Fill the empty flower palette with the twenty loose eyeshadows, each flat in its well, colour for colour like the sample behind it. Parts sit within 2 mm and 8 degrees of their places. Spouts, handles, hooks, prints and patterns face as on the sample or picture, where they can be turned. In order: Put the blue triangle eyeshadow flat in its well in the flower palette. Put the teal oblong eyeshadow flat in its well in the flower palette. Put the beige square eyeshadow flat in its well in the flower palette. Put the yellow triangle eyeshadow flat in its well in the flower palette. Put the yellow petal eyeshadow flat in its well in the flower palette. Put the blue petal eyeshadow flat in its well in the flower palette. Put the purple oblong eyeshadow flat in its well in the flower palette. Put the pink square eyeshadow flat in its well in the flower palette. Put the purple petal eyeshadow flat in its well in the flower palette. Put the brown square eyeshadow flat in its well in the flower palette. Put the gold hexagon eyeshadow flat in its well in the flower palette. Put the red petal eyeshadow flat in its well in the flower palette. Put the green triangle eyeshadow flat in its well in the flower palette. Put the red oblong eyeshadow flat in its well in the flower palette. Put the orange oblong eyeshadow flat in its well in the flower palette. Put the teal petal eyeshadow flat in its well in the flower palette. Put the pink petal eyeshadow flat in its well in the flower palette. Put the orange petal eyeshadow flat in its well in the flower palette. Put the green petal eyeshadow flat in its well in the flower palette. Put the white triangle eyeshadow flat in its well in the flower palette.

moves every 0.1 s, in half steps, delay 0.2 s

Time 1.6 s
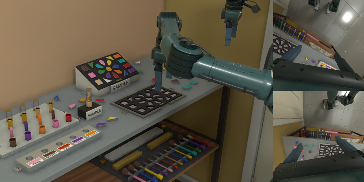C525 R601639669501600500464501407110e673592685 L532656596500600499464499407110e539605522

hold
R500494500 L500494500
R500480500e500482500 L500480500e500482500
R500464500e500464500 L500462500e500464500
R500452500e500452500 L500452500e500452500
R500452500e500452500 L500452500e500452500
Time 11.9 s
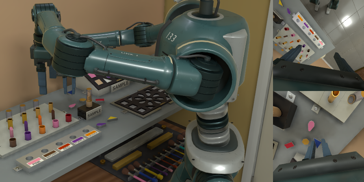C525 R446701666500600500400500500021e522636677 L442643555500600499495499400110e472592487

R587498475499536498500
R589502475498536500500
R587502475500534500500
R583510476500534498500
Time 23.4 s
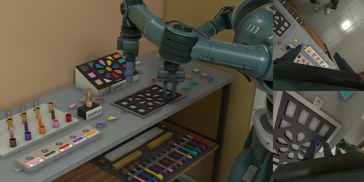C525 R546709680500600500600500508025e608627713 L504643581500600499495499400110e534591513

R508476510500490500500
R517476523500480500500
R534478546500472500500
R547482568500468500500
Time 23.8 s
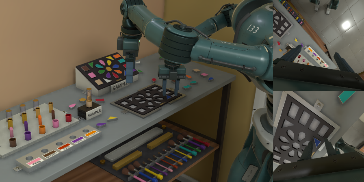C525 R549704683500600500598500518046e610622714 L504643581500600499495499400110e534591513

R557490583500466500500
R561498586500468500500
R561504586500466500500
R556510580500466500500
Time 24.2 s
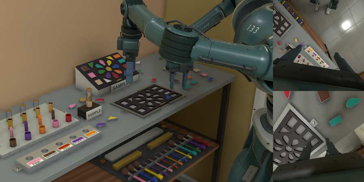C525 R559702698500600500593500537046e617602715 L504643581500600499495499400110e534591513

R540516560502470500500
R525518538502474500500
R513512516500484500500
hold
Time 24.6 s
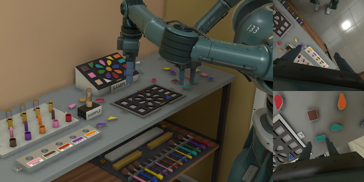C525 R568705711500600500582500557046e619594714 L504643581500600499495499400110e534591513

hold
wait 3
R499502498
hold
hold
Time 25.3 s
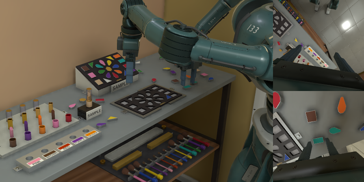C525 R569705711500600500581500559046e619594714 L504643581500600499495499400110e534591513

hold
R500514500
R500528500500500500497
R500524500
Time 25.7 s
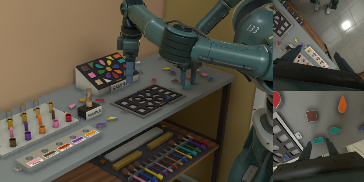C525 R569706711500600500581500559046e618595715 L504643581500600499495499400110e534591513

R500510500
hold
R500500500
R500500500500500500497
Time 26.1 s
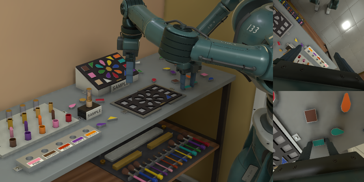C525 R569710711500600500581500559043e618598715 L504643581500600499495499400110e534591513

hold
R500500500500500500497
hold
R500500500500500500497
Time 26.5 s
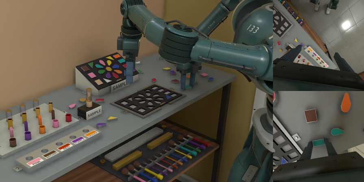C525 R569710711500600500581500559038e618598715 L504643581500600499495499400110e534591513

hold
hold
R500486500500500500497
R498472500
R485468496500494500500
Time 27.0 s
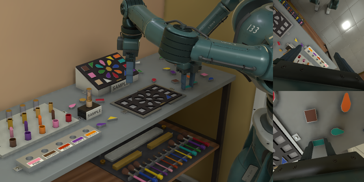C525 R569709711500600500581500559037e618597715 L504643581500600499495499400110e534591513

R466476487500488500500
R436484475500484500500
R410490466500482500500
R395496460500482500500
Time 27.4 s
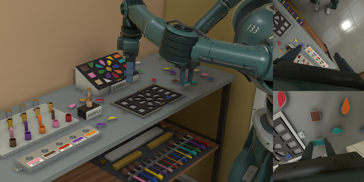C525 R564704709500600500578500563036e618599715 L504643581500600499495499400110e534591513

R396502461500482500500
R421508471500484500500
R451510481500486500500
R477512492
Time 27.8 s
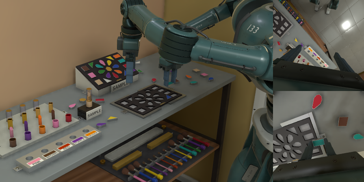C525 R543703701500600500569500573036e610621714 L504643581500600499495499400110e534591513

R493512496500496500500
R500510500
hold
hold
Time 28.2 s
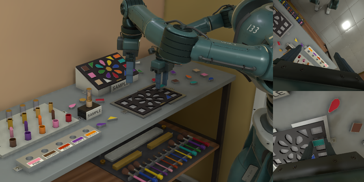C525 R538706700500600500565500576036e608626713 L504643581500600499495499400110e534591513

hold
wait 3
R502498500
hold
hold
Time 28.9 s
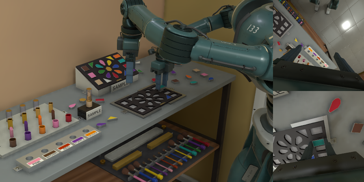C525 R539706700500600500565500576036e608626713 L504643581500600499495499400110e534591513

hold
R500502502
R500504502
R500508500
R500512500
R500512500
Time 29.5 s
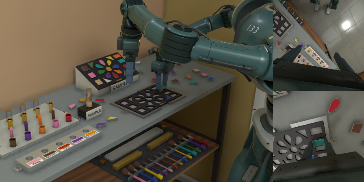C525 R539706700500600500565500576036e608626713 L504643581500600499495499400110e534591513

R500510500
hold
hold
hold
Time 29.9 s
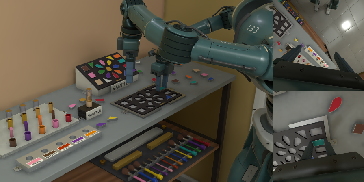C525 R539709700500600500565500576036e608627713 L504643581500600499495499400110e534591513

R500500500500500500503
hold
hold
hold
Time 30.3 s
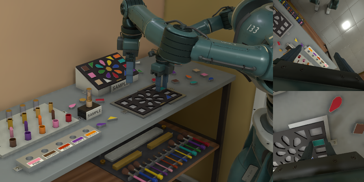C525 R539709700500600500565500576039e608627713 L504643581500600499495499400110e534591513

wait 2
R498492500
R500482500
R506474510500502500500
R517474523500504500500
R532478543500506500500
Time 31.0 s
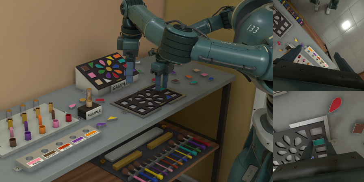C525 R539706700500600500565500576039e608625713 L504643581500600499495499400110e534591513

R548482564500506500500
R555490576500506500500
R560496581500506500500
R560500581500508500500
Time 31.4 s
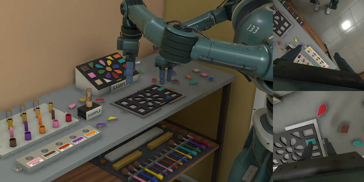C525 R548702713500600500568500573039e614612715 L504643581500600499495499400110e534591513

R559500583500508500500
R559500583500506500500
R561500584500506500500
R560500581502508500500
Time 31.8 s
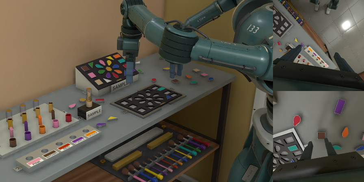C525 R559702728500600500572500570039e617600715 L504643581500600499495499400110e534591513

R560502581500508500500
R559500583500506500500
R559502583500506500500
R556506578500506500500
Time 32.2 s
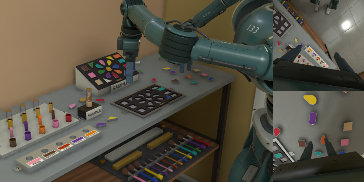C525 R572702745500600500575500566039e618596715 L504643581500600499495499400110e534591513

R552512569500506500500
R540516552500506500500
R525518533502506500500
R511514515
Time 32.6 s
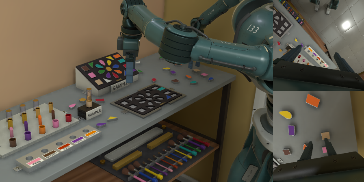C525 R583703760500600499578501563039e618600715 L504643581500600499495499400110e534591513

hold
hold
hold
R498514500
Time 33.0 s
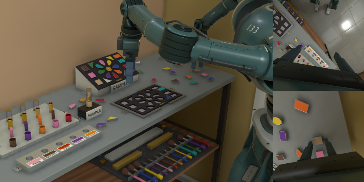C525 R586705763499600500579500561039e618602715 L504643581500600499495499400110e534591513

R498526500500500500497
R499524498
hold
R500502500500500498497
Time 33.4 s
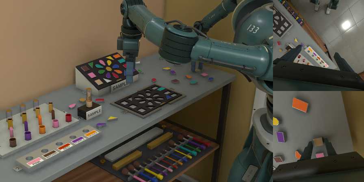C525 R585709763499600500579500561036e617605716 L504643581500600499495499400110e534591513

hold
R500500500500500500497
hold
R500500500500500500497
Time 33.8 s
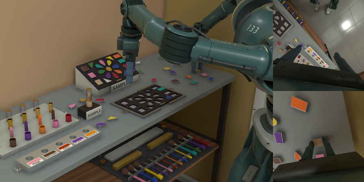C525 R585709763500600500579500561030e617606716 L504643581500600499495499400110e534591513

hold
R500500500500500500497
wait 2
R500486500
R499472498500498500500
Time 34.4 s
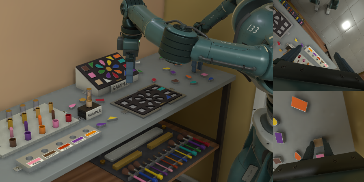C525 R585709763500600500579500561029e617606716 L504643581500600499495499400110e534591513

R492468490500488500500
R484476473500478500500
R470482449500468500500
R457486427500464500500e511472497
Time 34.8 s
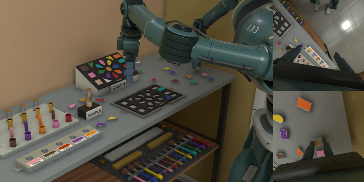C525 R583703759500600500572500569029e618600715 L504643581500600499495499400110e534591513

R448492412500460500500
R445496407500460500500
R444500405500460500500
R444500405500462500500
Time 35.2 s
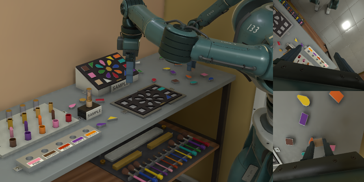C525 R573702744500600500553500585029e620595715 L504643581500600499495499400110e534591513

R444500403498462500500
R442500403498462500500
R444500405500462500500
R444500405500460502500
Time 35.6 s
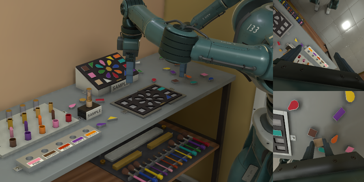C525 R561702724500600500527500596029e618599715 L504643581500600499495499400110e534591513

R444500405500460502500
R442500403500460500500
R444500405500462500500
R442500405498462500500
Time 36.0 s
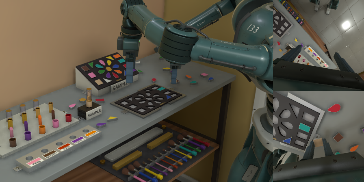C525 R548702701500600500495500600029e614611716 L504643581500600499495499400110e534591513

R444500405500462500500
R444500403500460500500
R444498405500460500500
R444500405500462500500
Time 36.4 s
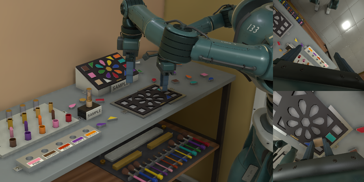C525 R537702684500600500470500596029e605629712 L504643581500600499495499400110e534591513

R444500403500462500500
R444500405500460500500
R447504410500460502500
R451508417500462502500
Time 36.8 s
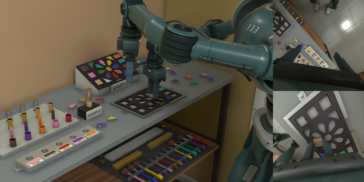C525 R525702664500600500445500583029e589643702 L504643581500600499495499400110e534591513

R464510439500466500500
R477512461500472500500
R490516483500484500500
R497514495
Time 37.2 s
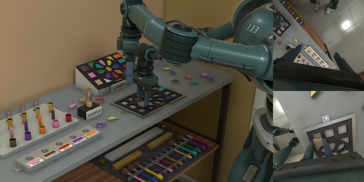C525 R517704651500600500426500567029e579648693 L504643581500600499495499400110e534591513

R500508500
hold
hold
hold
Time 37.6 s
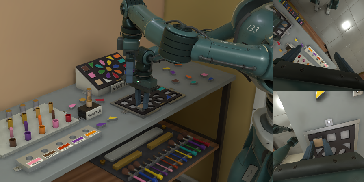C525 R517706650500600500424500565029e578648692 L504643581500600499495499400110e534591513

R500502502
R501504502
R501508502
R500512500
R500512500
R500510500
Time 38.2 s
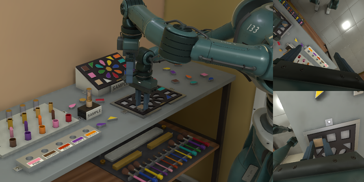C525 R517707650500600500424500565029e579649692 L504643581500600499495499400110e534591513

R500506500500498500500
hold
hold
R500500498500500500504
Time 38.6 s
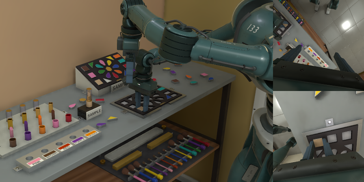C525 R517709650500600500424500565029e579649692 L504643581500600499495499400110e534591513

hold
hold
hold
hold
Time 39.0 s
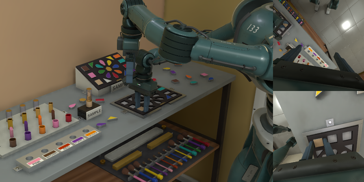C525 R517709650500600500424500565033e579649692 L504643581500600499495499400110e534591513

hold
R500492500
R498482500500502500500
R489474495500508500500
R479474486500516500500
R456478470500522500500
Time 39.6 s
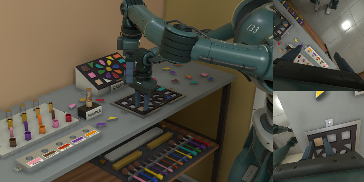C525 R516706650500600500425500566033e578648692 L504643581500600499495499400110e534591513

R437484457500524500500
R423490447500526500500
R419496446500526500500
R421502447500526500500
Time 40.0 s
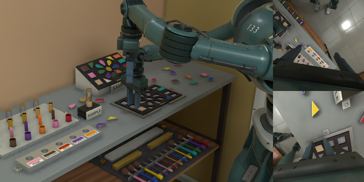C525 R502702640500600500439500580033e567649682 L504643581500600499495499400110e534591513

R428510450500526500500
R447516464500522502500
R467518477500518502500
R484512490500512502500
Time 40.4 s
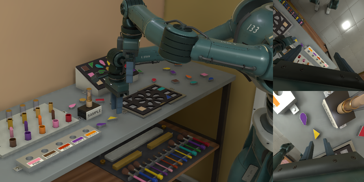C525 R489704632501600500452500588033e556648667 L504643581500600499495499400110e534591513

hold
hold
hold
R500518502
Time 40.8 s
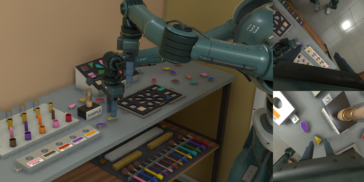C525 R487705631500600500457500590033e554648664 L504643581500600499495499400110e534591513

R500532502500500500497
R501528502
R500510500500500500497
R500502500
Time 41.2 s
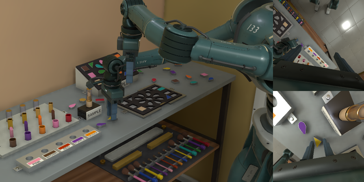C525 R487710631500600500457500590030e555649663 L504643581500600499495499400110e534591513

R500500500500500500497
hold
R500500500500500500497
hold
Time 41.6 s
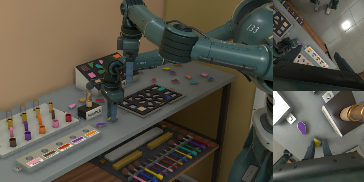C525 R487710631500600500457500590024e555649663 L504643581500600499495499400110e534591513

R500500500500500500497
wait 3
R500484500
R501472502
R505466512500504500500
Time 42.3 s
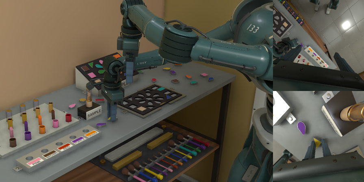C525 R487708631500600500457500590021e555649664 L504643581500600499495499400110e534591513

R515474529500508500500
R529480555500510500500
R542486579500512500500
R550492595500514500500e557508577
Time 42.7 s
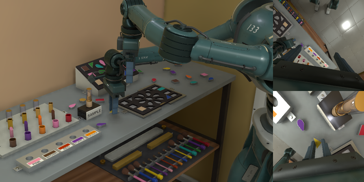C525 R492703639500600500462500593021e558648671 L504643581500600499495499400110e534591513

R553498600500514500500
R554500605500514498500
R554500605500514498500
R554500603500514500500
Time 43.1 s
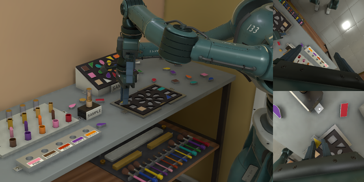C525 R501702657499600500471500596021e571648687 L504643581500600499495499400110e534591513

R555500601500512500500
R554500603500512500500
R552502602500514500500
R551504598500514498500
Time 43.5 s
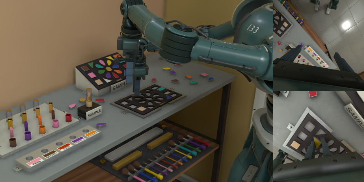C525 R513702679499600500480500598021e585643700 L504643581500600499495499400110e534591513

R547508589500514498500
R534512567500512500500
R521514540500510500500
R510516519
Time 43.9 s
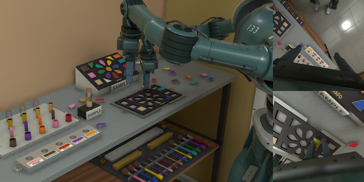C525 R523704697500600500490500599021e596637707 L504643581500600499495499400110e534591513

R502514507
R500508500
hold
hold
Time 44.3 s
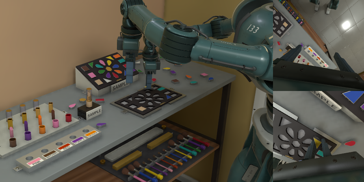C525 R524706699500600500492500600021e597637707 L504643581500600499495499400110e534591513

hold
R500502500
R500504500
R500508500
R500510500
R500510500
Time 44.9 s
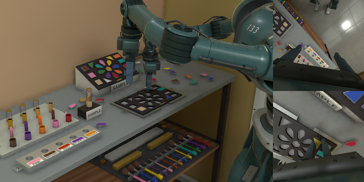C525 R524707699500600500492500600021e597638707 L504643581500600499495499400110e534591513

R500510500
hold
hold
hold
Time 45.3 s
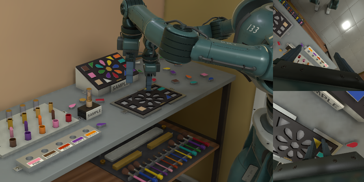C525 R524709699500600500492500600021e597638707 L504643581500600499495499400110e534591513

R500500500500500500504
hold
hold
hold
